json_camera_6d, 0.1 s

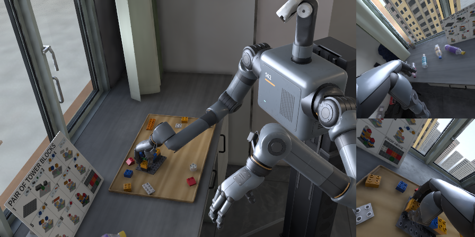R -151 201 1803, 4 83 56, -89 -22 40, 25, tips 17 24 123, 25 66 125, 6 66 124, -14 43 56. L 147 238 1064, 7 81 58, 91 -29 31, 96, tips 17 13 122, 29 -106 123, 6 -107 125, -18 -107 121. Base. Camera 1240, -7 -82 -58
{"right": {"position": [-0.151, 0.201, 1.803], "rotation": [-0.455, 0.515, -0.727, -0.890, -0.224, 0.398], "gripper": 0.025, "thumb": [0.017, 0.024, 0.123], "index": [0.025, 0.066, 0.125], "middle": [0.006, 0.066, 0.124], "ring": [-0.014, 0.043, 0.056]}, "left": {"position": [0.147, 0.238, 1.064], "rotation": [-0.418, -0.502, 0.757, 0.906, -0.292, 0.306], "gripper": 0.096, "thumb": [0.017, 0.013, 0.122], "index": [0.029, -0.106, 0.123], "middle": [0.006, -0.107, 0.125], "ring": [-0.018, -0.107, 0.121]}, "base": [0.000, 0.000, 0.000]}

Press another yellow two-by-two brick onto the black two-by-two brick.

{"right": {"position": [-0.149, 0.207, 1.807], "rotation": [-0.457, 0.518, -0.723, -0.888, -0.218, 0.405], "gripper": 0.010, "thumb": [0.019, 0.042, 0.118], "index": [0.024, 0.056, 0.122], "middle": [0.006, 0.057, 0.121], "ring": [-0.013, 0.043, 0.056]}, "left": {"position": [0.145, 0.238, 1.065], "rotation": [-0.418, -0.501, 0.758, 0.906, -0.293, 0.305], "gripper": 0.096, "thumb": [0.017, 0.013, 0.122], "index": [0.029, -0.106, 0.123], "middle": [0.006, -0.107, 0.125], "ring": [-0.018, -0.107, 0.121]}, "base": [0.000, 0.000, 0.000]}
